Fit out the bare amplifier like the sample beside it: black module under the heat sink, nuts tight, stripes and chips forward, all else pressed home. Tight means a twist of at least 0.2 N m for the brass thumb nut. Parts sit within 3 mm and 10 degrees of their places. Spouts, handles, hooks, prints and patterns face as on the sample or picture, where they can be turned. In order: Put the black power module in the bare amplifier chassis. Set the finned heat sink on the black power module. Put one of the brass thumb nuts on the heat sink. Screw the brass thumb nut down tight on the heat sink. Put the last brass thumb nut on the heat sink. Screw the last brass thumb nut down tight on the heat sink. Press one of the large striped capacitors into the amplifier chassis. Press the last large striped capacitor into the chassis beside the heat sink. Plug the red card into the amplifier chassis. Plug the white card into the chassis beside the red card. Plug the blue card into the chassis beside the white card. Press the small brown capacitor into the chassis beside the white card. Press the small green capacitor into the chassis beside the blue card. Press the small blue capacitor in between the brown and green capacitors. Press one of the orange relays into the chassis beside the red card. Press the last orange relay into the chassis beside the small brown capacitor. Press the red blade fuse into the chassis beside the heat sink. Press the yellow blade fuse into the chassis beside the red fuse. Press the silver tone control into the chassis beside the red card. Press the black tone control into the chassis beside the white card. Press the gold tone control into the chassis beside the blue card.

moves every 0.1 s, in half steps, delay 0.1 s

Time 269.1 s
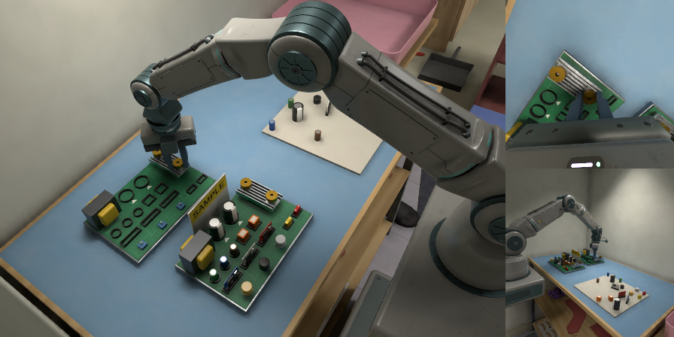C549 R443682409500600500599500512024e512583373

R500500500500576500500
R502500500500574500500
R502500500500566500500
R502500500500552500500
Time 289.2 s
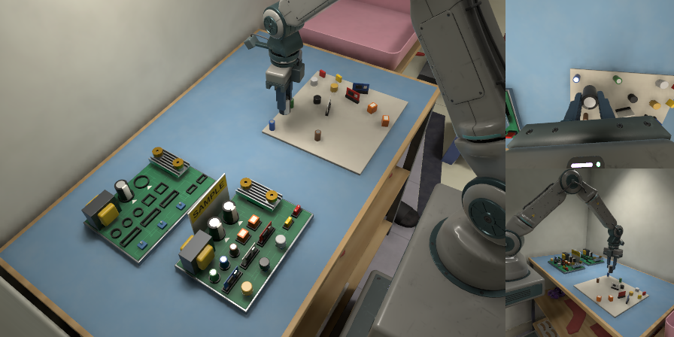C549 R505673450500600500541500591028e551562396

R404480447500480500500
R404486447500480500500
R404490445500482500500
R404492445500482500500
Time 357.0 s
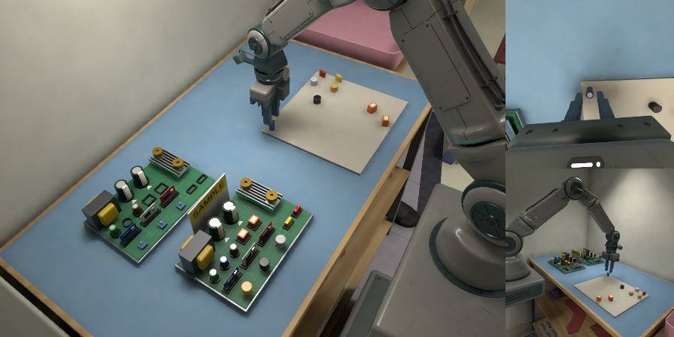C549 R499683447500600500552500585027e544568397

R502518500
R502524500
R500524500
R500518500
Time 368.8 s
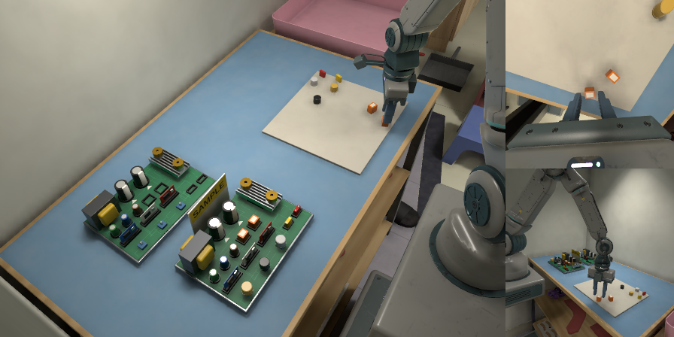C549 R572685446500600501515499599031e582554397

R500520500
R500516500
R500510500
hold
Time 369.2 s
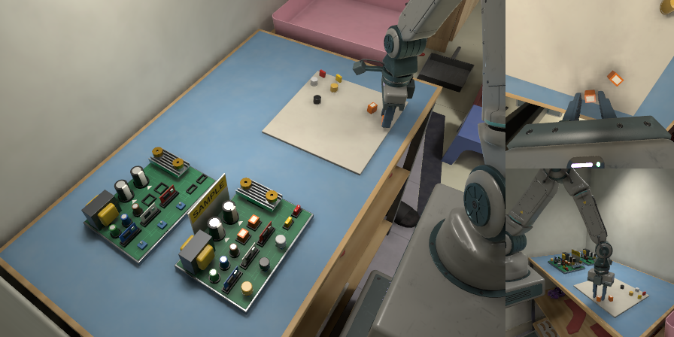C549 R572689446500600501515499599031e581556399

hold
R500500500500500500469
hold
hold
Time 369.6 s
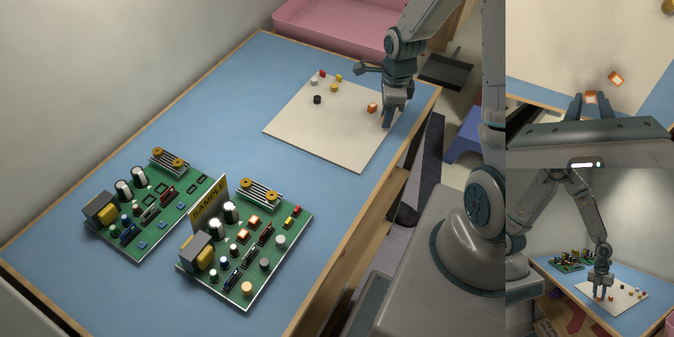C549 R572689446500600501515499599019e581556400

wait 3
R500486500
R496472499
R476460492500502500500
R452456483498504498500
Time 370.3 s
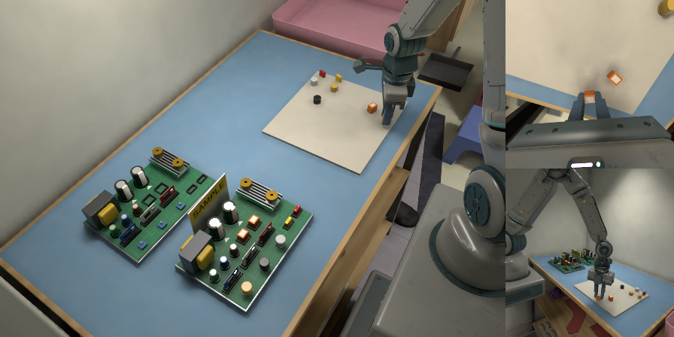C549 R572686446500600501515499599018e581555398

R426456473498508498500
R410460466500510500500
R399470462500510500500
R397476462500510500500
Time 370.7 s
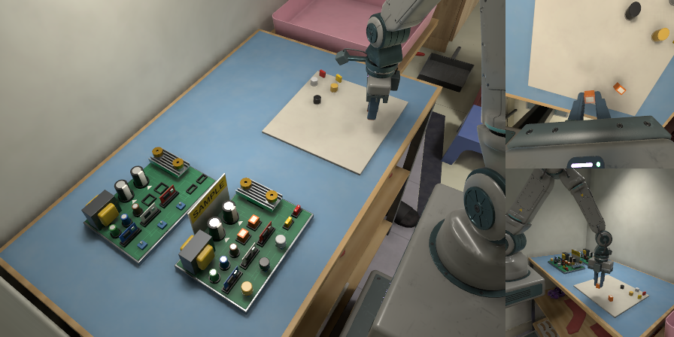C549 R558678441500600500520500598018e575550390

R395480463500510500500
R395482461500510502500
R395488461500510502500
R395490463500510500500
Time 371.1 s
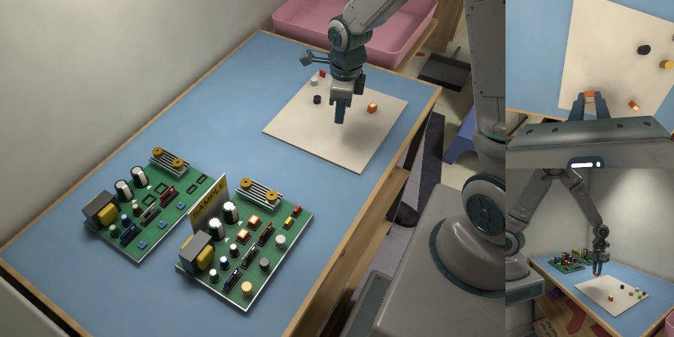C549 R537673434500600501527499596018e566549384

R395492463498510500500
R395494461500510500500
R395496461500510500500
R395498461500510500500
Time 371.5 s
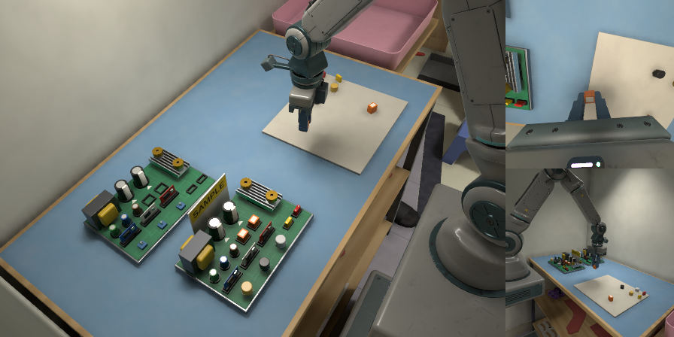C549 R516672427500600500534500594018e556550381

R393500461500510502500
R395500461500510502500
R395500461500510502500
R395500461500510500500e448530496
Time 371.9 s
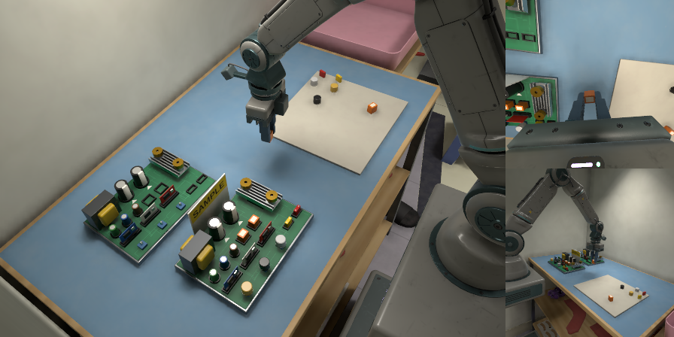C549 R494671419500600500540500592018e545554378

R395502461500510500500e446534494
R395500463500510500500
R395500461498510502500
R395500461498510502500
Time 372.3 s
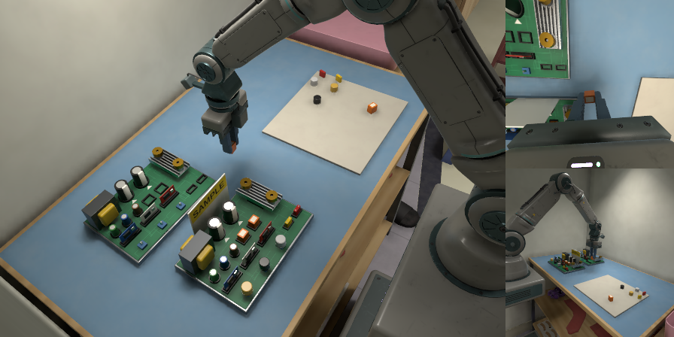C549 R473672412501600500546499589018e534561377

R395500463500510502500
R395502463500510500500
R395508463500510500500
R402516464500508500500
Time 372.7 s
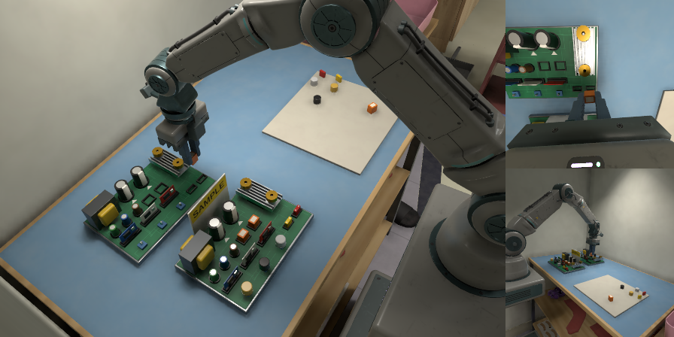C549 R451672405500600500553500585018e521571374

R421532470500506502500
R445546480500506502500
R472546491
R487536496
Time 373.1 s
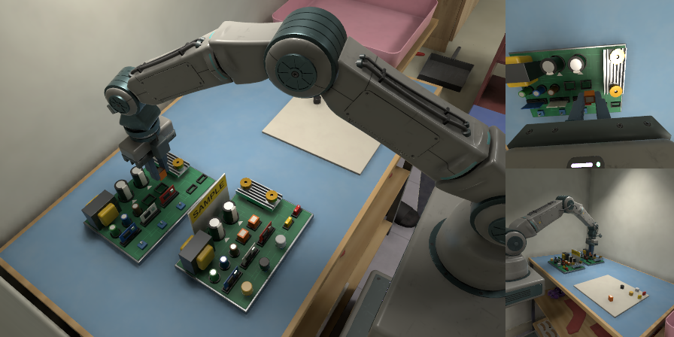C549 R434677399501600500557500582018e510585371

R498522500
R500512502
R500504500
hold
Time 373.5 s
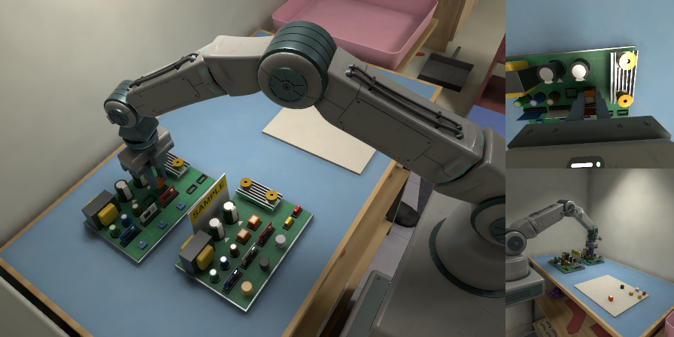C549 R433683398500600500557500582018e508588371

hold
hold
R502506500
R502510500
R500514500
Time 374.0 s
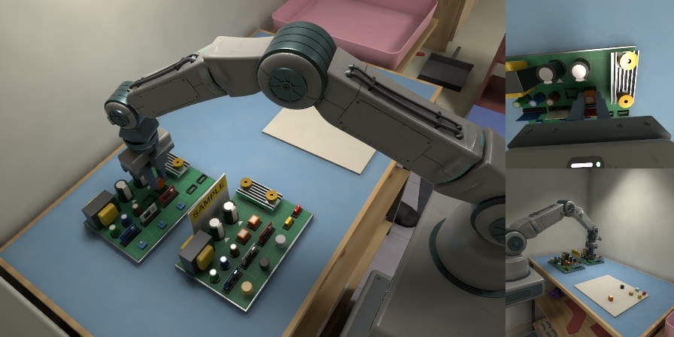C549 R433684398500600500557500582018e508589371

R500512500
R500510500
R502508500
R500508500
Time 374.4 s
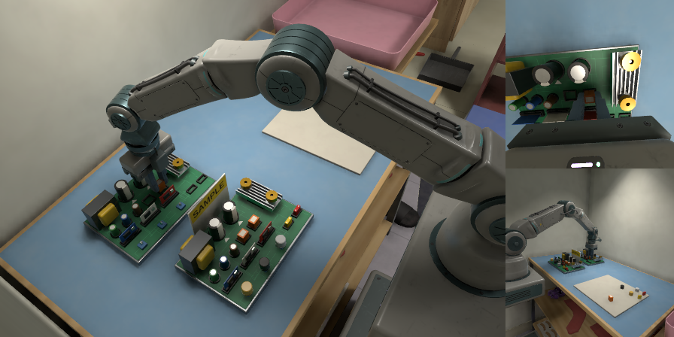C549 R433686398500600500557500582018e508590372

hold
hold
R500512500
R500520500
R500528500
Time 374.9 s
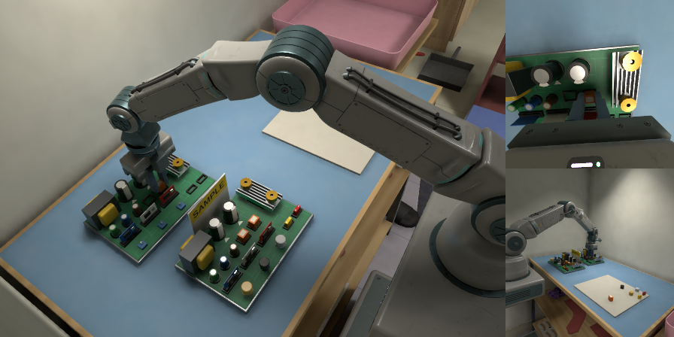C549 R433686398500600500557500582018e508590372

R500534500
R500536500
hold
hold
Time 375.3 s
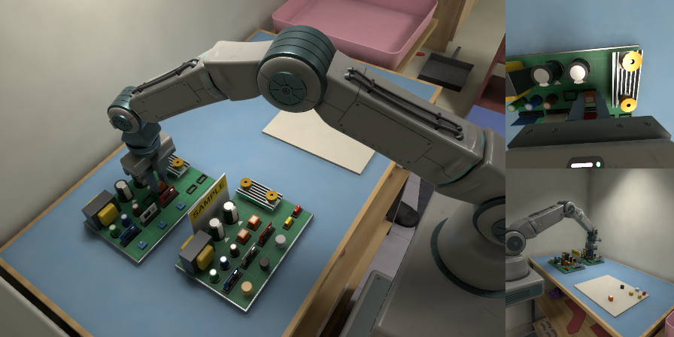C549 R433686398499600500557500582018e507590372

R500542500
R500548500
R500550500
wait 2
R500528500
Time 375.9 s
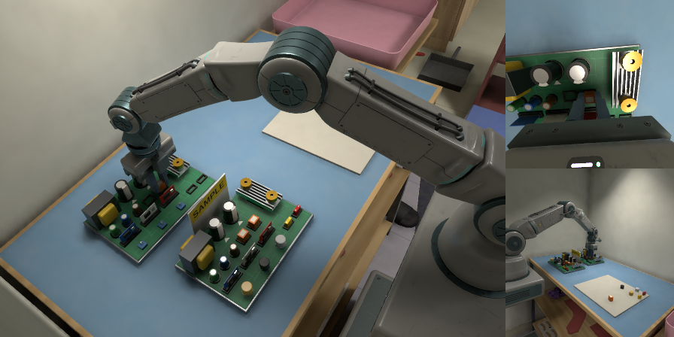C549 R433687398499600500557500582018e507591372

R500510500
R500502500
R500496500
hold
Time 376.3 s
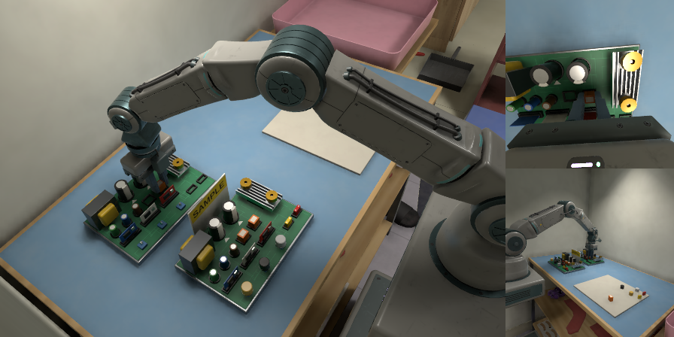C549 R433687398500600500557500582018e508590372

hold
R500496500500500500510
R500496500500500500508
hold
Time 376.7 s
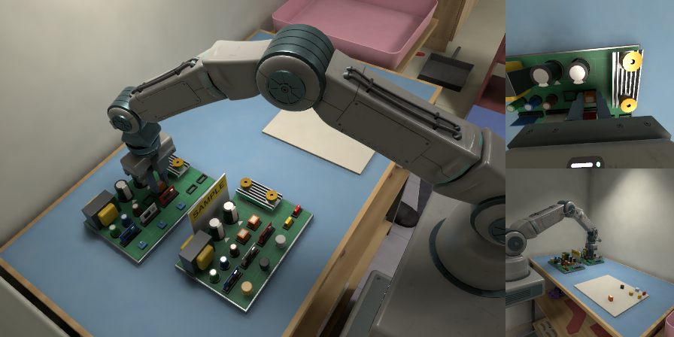C549 R433686398499600500557500582028e508590372

R500500500
R500500500
R502488500
R507472503
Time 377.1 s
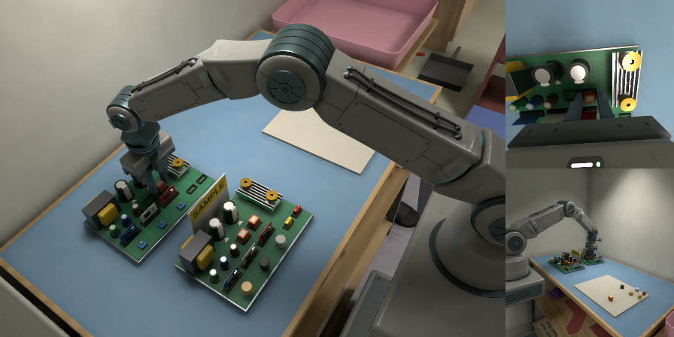C549 R433686398500600500557500582026e508589372

R522452510500502500500
R540444519
R567454532500504500500
R589472542500506500500
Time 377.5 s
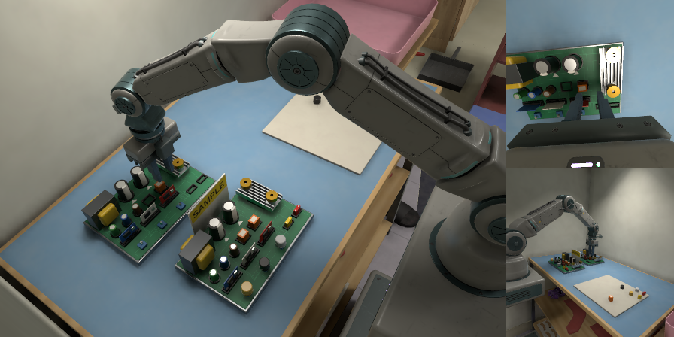C549 R438676401499600500558500581026e512582372

R603488552500508498500
R608496553500508498504
R605500551500508500500
R607500551500508500500
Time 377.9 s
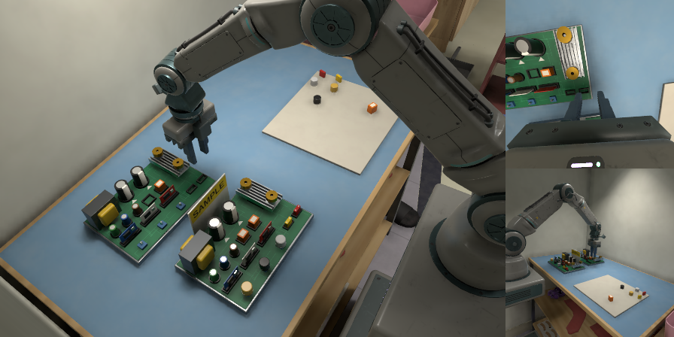C549 R459674410500600500563500578030e523570375

R607500551500508500500
R606500553500508498500
R605500551500508498500
R605500551500508500500
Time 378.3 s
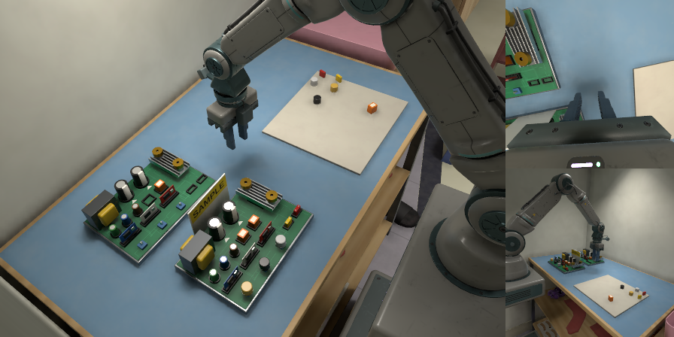C549 R481674421500600500567500574030e535561379

R607500551500508500500
R608500553500508500500
R607500551500508498500
R607500551500508498500
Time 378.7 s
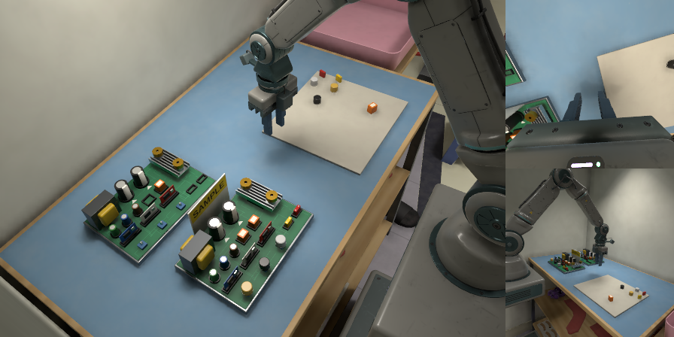C549 R503674430499600500571500570030e546556382

R607502551500508500500
R606504553500508500500
R606506553500508500500
R605506551500508498500
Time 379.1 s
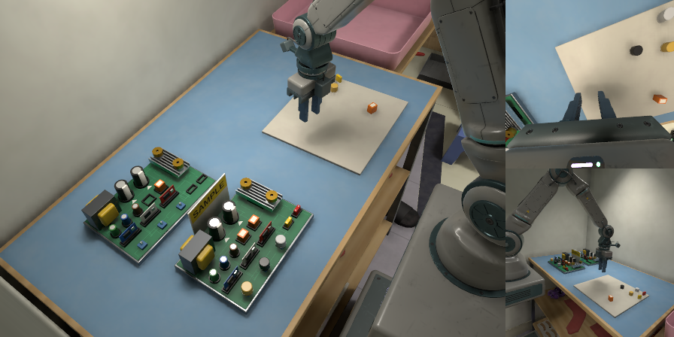C549 R525675440500600500575500566030e556554386

R607508551500508500500
R607510551500508500500
R607516551500506500500
R603518550500506498500
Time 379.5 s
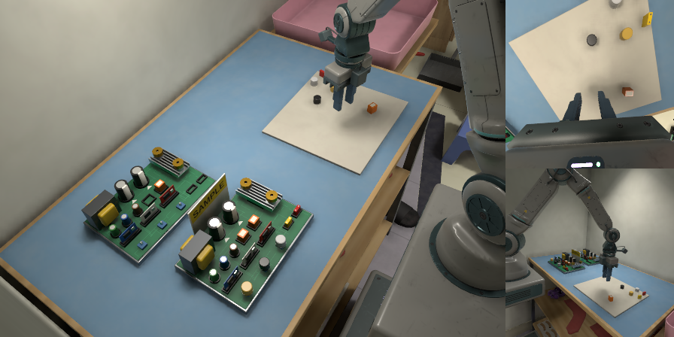C549 R547676450499600500579500562030e565554392

R590520544502506500500
R574522535502506500500
R547524524
R525524514500502500500
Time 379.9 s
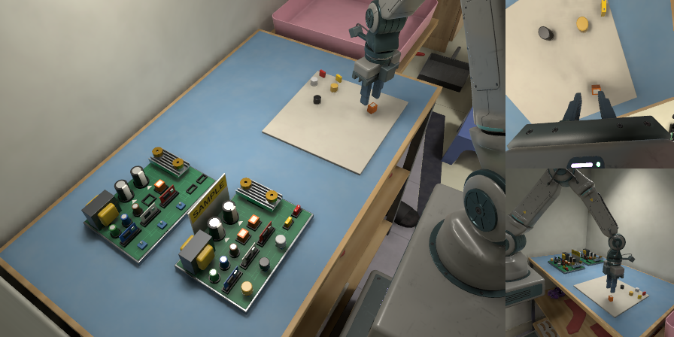C549 R564681458500600500581500559030e572557399

R509520504
R502510500
R500504498
hold
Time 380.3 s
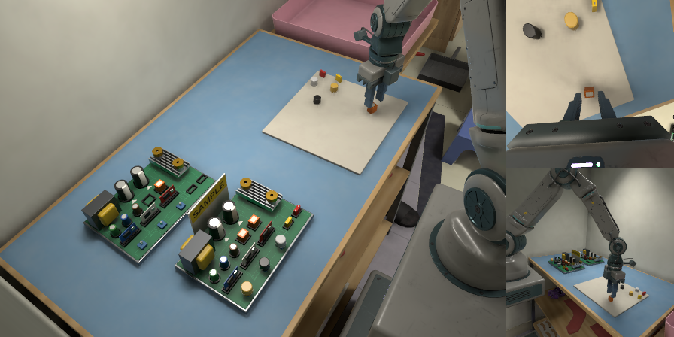C549 R566684459500600500581500558030e574559402

hold
hold
R500508500
R500516500500502500500
R500520500
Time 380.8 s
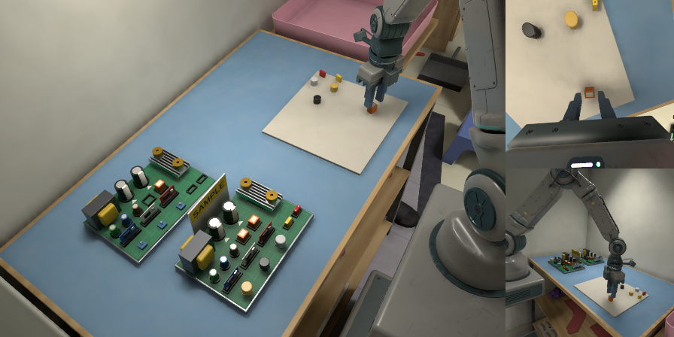C549 R566685459500600500581500558030e573559402

R500520500
R500516498
R500510500
R500504500
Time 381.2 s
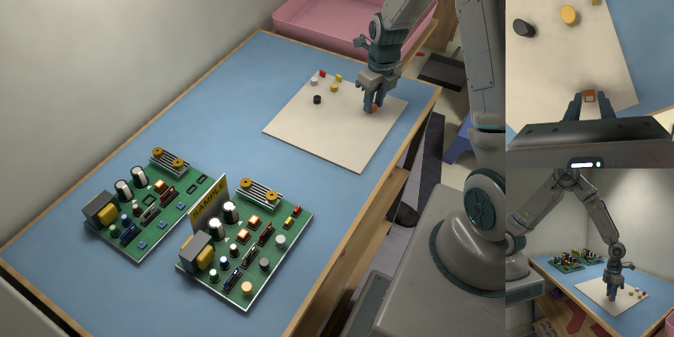C549 R566689459500600500582500558030e573561404

hold
R500500500500500500469
hold
hold
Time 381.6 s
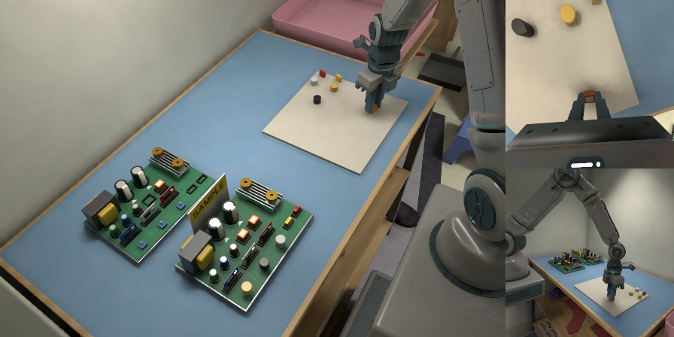C549 R566689459500600500582500558019e573562405

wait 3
R498486498
R493472497
R475458486500498500500
R455456476500496498500
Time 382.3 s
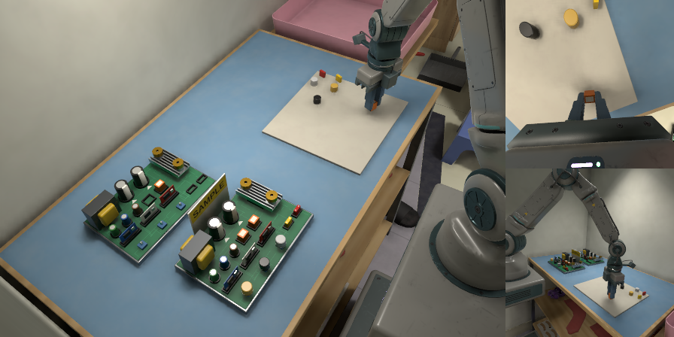C549 R565685459500600500582500558018e573560403

R427456461500494498500
R410462454500494500500
R401468448500494500500
R398476446500492500500
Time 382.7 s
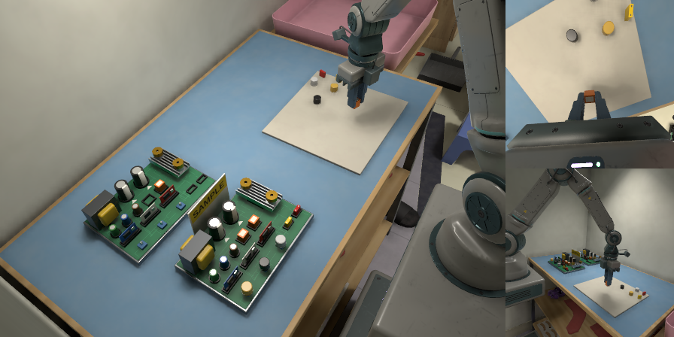C549 R550677451500600501579500561018e568555394

R396480446500492500500
R396484446498492500500
R396486446498494500500
R396490446500492500500
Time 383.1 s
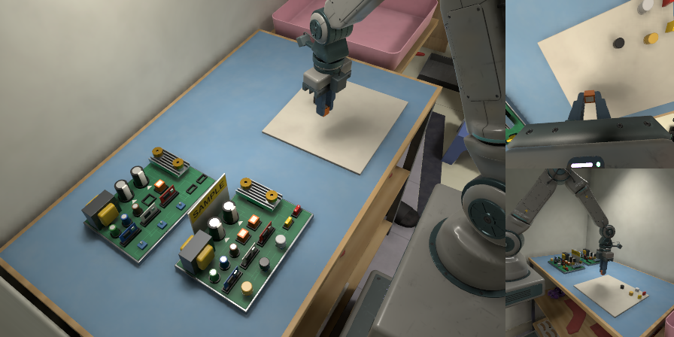C549 R529673441500600500576500565018e559552387

R396492444500492500500
R396494444500492502500
R396496446500494502500
R396498446500494500500
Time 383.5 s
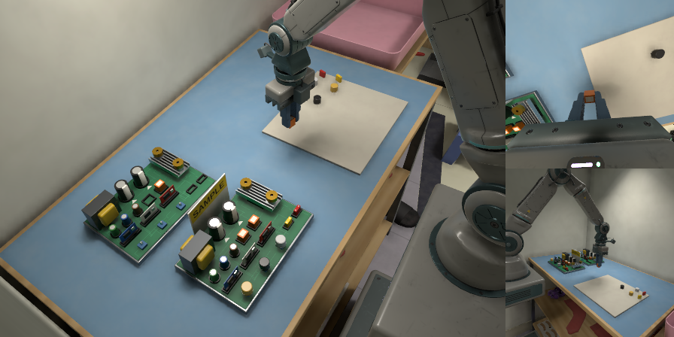C549 R508672430500600500573500569018e551553381

R396500446500492500500
R396500446500492500500
R396500446500492502500
R396500446500492502500
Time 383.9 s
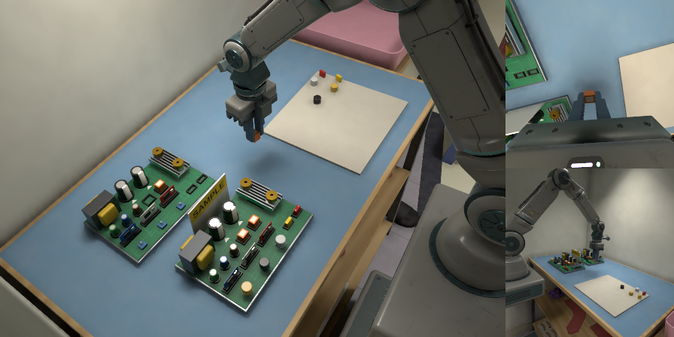C549 R486671419501600500569499572018e541557378

R396500444498492500500
R398500446498494500500
R396500446500494500500
R396500446500492502500
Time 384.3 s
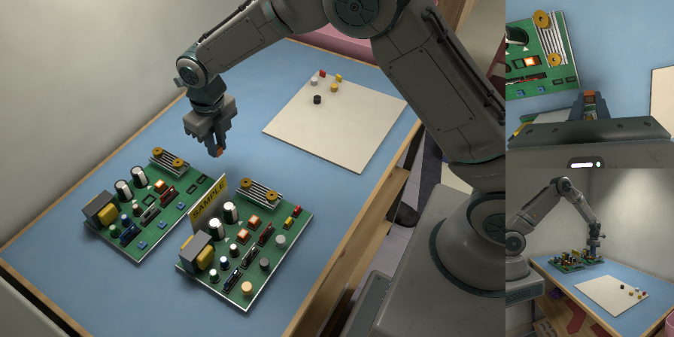C549 R465672409500600500565500576018e530563374

R396502444500492502500
R396504446500492502500
R399510448500494500500
R403520449500494500500
